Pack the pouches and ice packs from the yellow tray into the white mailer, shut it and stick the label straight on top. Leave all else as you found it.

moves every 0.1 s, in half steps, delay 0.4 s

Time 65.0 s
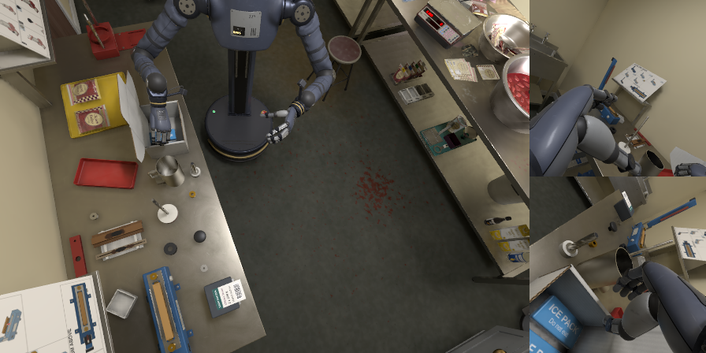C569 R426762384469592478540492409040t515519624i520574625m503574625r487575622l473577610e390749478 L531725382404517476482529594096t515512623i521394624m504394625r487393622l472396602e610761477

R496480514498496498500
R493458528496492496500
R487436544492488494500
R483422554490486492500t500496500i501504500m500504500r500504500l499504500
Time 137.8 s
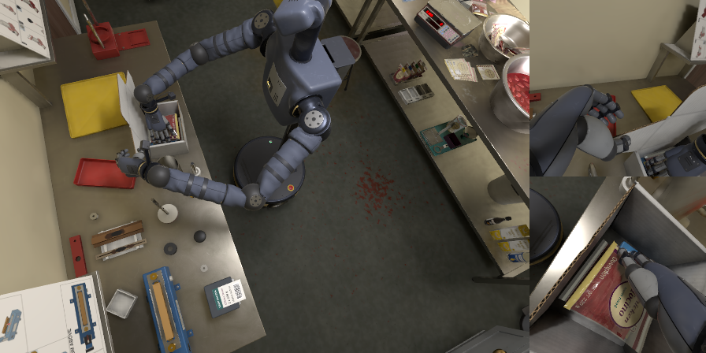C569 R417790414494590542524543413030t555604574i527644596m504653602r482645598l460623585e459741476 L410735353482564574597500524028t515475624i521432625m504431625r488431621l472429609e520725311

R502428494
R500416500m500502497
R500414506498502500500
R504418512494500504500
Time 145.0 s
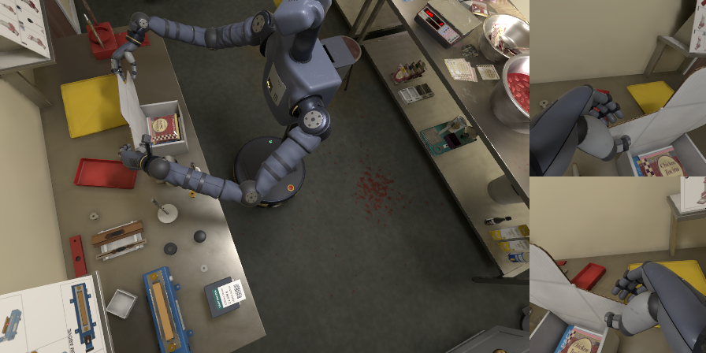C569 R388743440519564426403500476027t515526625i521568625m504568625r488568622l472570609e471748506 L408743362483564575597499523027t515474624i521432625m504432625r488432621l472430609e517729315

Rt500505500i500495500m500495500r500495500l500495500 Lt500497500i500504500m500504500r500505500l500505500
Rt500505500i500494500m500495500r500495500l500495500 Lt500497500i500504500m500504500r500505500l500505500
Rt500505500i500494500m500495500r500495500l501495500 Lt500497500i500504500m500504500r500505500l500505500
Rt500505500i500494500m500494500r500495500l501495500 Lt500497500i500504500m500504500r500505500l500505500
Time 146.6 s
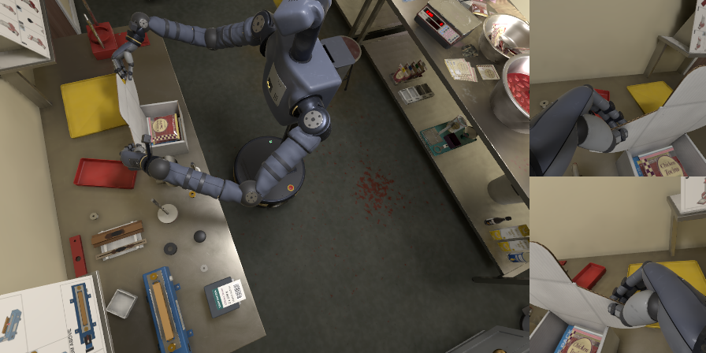C569 R388743440519564426403500476000t515540624i520553625m504553625r488552622l472551609e471748506 L408743362483564575597499523000t515462624i521448625m504448624r487450623l473450609e517729315

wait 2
R506500502500504500500 L506500502500496500500
R512500502500510500500 L512500502500490500500
R518500504500516500500 L518500506500484500500
R524500504500522500500l499499499 L524500510500478500500
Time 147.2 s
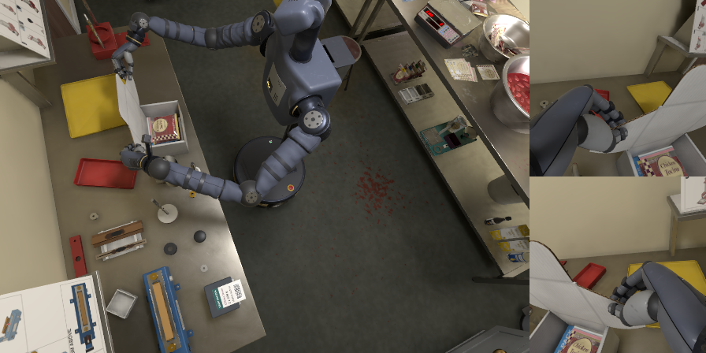C569 R388743440519564426403500476000t515540624i520553625m504553625r488551622l472550609e471748506 L408743362483564575597499523000t515462624i521448625m505449624r488451622l472451609e517729315

R532500501500528498500 L530500517500472498500
R538500497500532498500 L532500521500468498500
R540500493500534500500 L529500527502466500500e516518498
R538500487500534500500 L527500533502466500500r501505497
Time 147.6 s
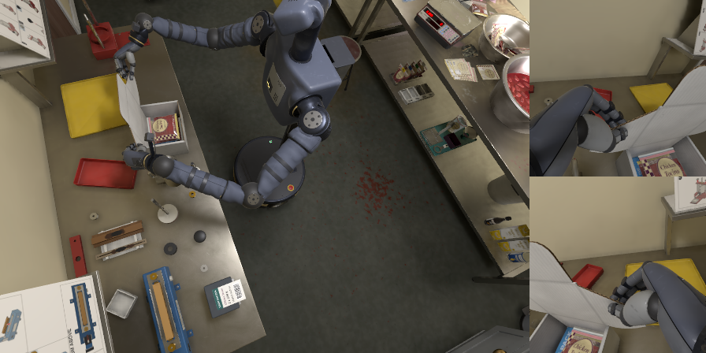C569 R391743440512564424401500484000t515540624i520553625m504553625r488551622l472550609e476751509 L410743363476565573595500532000t515462624i521448625m505449624r488451623l472451609e521730312

R538498479498534498500 L523500538502466500500
R537498475498532498500 L519498542500466500500
R535500471500532500500 L515498542500468500500i499514494m500502499r500501499
R533500469500534500500i500486495m500498499l501500500 L513500544500468500500t501480492i499513495r500499500
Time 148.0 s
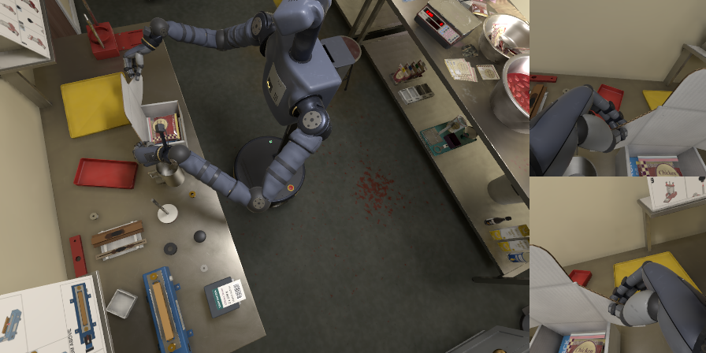C569 R397743440494565424400500508000t515540624i520553625m504553625r488551622l471550609e484756512 L416743366460565565585499553000t515462624i521448625m505449624r488451622l472451609e525734311

R531502465500534500500 L509502546500466500500
R529504461500532500500 L507502550500468500500e459518557
R527506459498530502500t499520491 L505506552500470502500t499481492i500515494m500501500e459514559
R531512457498526504500 L507512554500474504500e467516559
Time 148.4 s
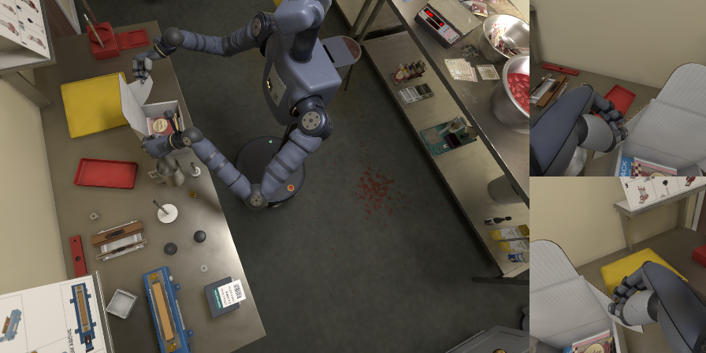C569 R404743436475564428406500533000t516541624i520555626m504552624r488548621l472549609e488762505 L420743372444564552568500573000t516462624i520446626m505450624r488454620l472451609e522740318

R547528467496514510500 L527528553498486510500e497530540
R560548483494500516500 L547548549496498516500t495482492e528542515
R564566497494494518500t495520491m501497499 L557564539496506520500
R556572507494494520500 L551570527496508520500t493482493
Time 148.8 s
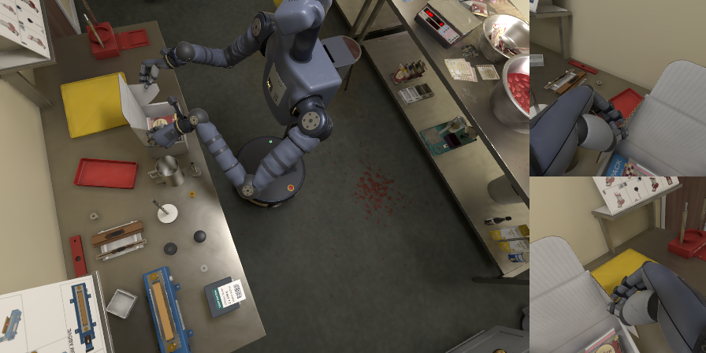C569 R408743431455563436417498556000t518541624i520558627m504553625r488548621l473550609e490768493 L421743379431563536547501588001t519461624i521443627m505448624r488453620l472451609e515744330

R540570507496494516500t494520492 L538568517496508514500
R526562505498492510500 L526560511496508510500e542524489
R514550502498492508500 L516550506496508508500e530514489
R508540502498494506500t497516494i500485495m500498499 L508540506498506504500t497485494i498515495m500501500e522508490
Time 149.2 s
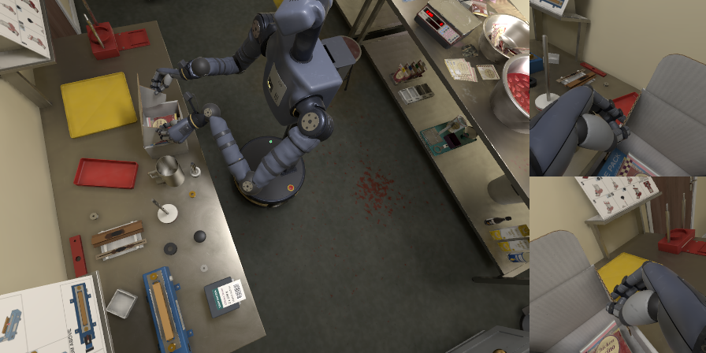C569 R420751430444554437422490561002t518540624i520560627m504553625r488548621l473550609e511775499 L432751385421553529540510591003t519462624i522440628m505448625r488453620l472451609e524754331

R504526498t500506498i500495499m500499500 L502526506498506500500t499495499i499505499m500501500e512504496
Rt501500500i500501500m500501500r500501500l500501500 Lt501501500i500499500m500499500r500499500l500499500
Rt501498500i499503500m500503500r500503500l500502500 Lt501502500i500497500m500498500r500497500l500497500
R496506494t500497500i499504500m500504500r500504500l500504500 Lt500503500i500496500m500496500r500496500l500496500
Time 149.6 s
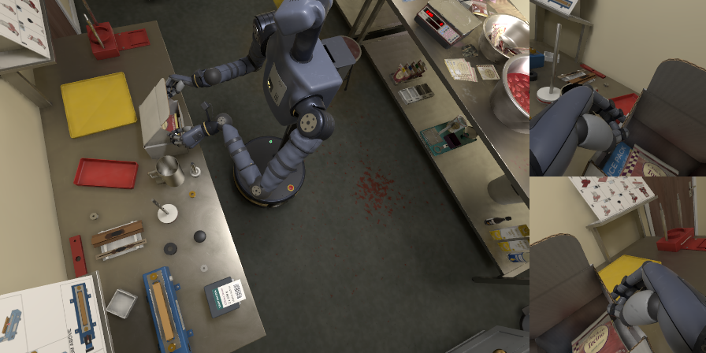C569 R425761433439546435422483560003t516539625i520559627m504553625r488548621l473550609e525775504 L438761385416546529540517590003t516463625i523441628m505449625r488453620l472451609e531758329

Rt500496499i499504499m500505500r500505500l499505500 Lt500504500i500496500m500495500r500495500l500495500
Rt499489499i500512499m500511500r500516501l499514501 Lt499511499i500487499m500488500r500485501l500486500
Ri501511498m500511500r500514501l499516501 Lt498508500i499490497m500487501l500483500
Ri501506497r500509500 Lt498505499i498493496l500486500
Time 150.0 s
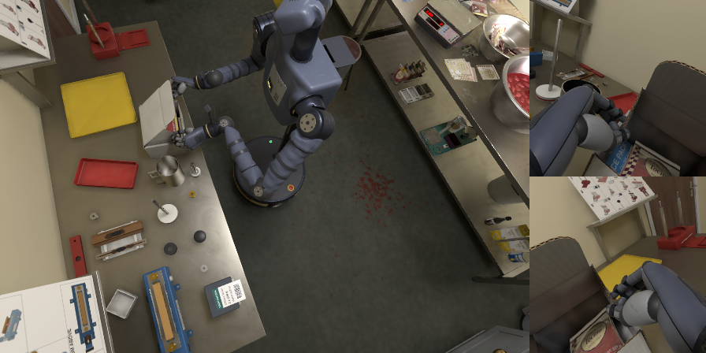C569 R426763433440545434422483560007t517537625i520562627m504555625r488550621l473551608e526775505 L438763386416546530541517589008t517466625i522439628m505447625r488451620l472449609e532758328

Rt499497500i501498499r499506500l501507500 Lt499501500i499501498m500495500r499493500
Ri500495500 Li500504500r499495500l500497500
hold
Ri500497500 Li500503501
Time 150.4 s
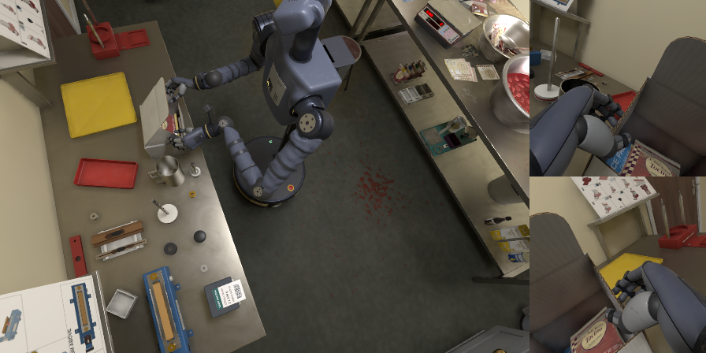C569 R426763432441546434421483559028t516527624i520574626m504566625r488564621l472566609e525775505 L438763386417547531542517589029t516475625i522427626m505435625r488437621l472434609e532758328

hold
Li500502500
R502498502 L504500500
R518492514i500498500e510492520 L520494496
